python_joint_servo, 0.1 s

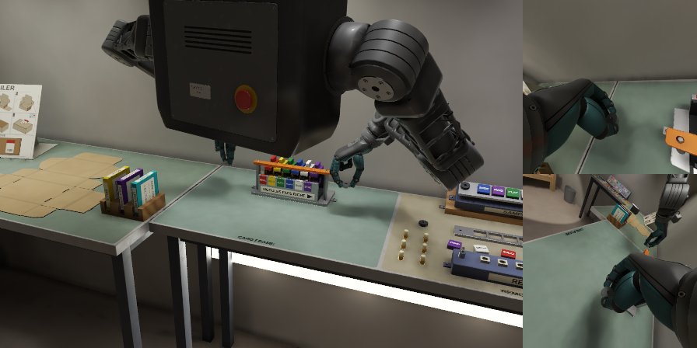R joints 43 15 -56 76 77 -80 -73, 471 15 107, 0 0 -100, -44 90 0, 18, tips 16 30 124, 24 63 125, 6 63 125, -11 43 56. L joints 76 74 -115 117 30 -76 125, 423 428 102, 1 1 -100, -50 -87 -1, 18, tips 15 -29 124, 24 -62 125, 6 -62 125, -10 -43 56. Torso joints 440. Base. Camera -686 -541 650, 74 55 -38, 60 -80 0
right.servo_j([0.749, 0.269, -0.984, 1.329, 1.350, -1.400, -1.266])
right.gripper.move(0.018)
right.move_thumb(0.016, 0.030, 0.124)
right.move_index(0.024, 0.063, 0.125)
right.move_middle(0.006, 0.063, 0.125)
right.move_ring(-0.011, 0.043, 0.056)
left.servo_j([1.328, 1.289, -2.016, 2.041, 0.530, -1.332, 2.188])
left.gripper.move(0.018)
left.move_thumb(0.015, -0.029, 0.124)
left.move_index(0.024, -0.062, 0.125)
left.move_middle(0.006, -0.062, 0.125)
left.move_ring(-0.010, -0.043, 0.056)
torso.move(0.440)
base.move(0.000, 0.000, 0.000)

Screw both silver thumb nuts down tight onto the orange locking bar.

right.servo_j([0.839, 0.142, -0.991, 1.209, 1.348, -1.425, -1.242])
right.gripper.move(0.003)
right.move_thumb(0.017, 0.048, 0.118)
right.move_index(0.022, 0.054, 0.122)
right.move_middle(0.006, 0.054, 0.121)
left.servo_j([1.371, 1.198, -1.973, 2.091, 0.611, -1.466, 2.214])
left.gripper.move(0.003)
left.move_thumb(0.016, -0.040, 0.121)
left.move_index(0.023, -0.056, 0.123)
left.move_middle(0.006, -0.056, 0.123)
torso.move(0.441)
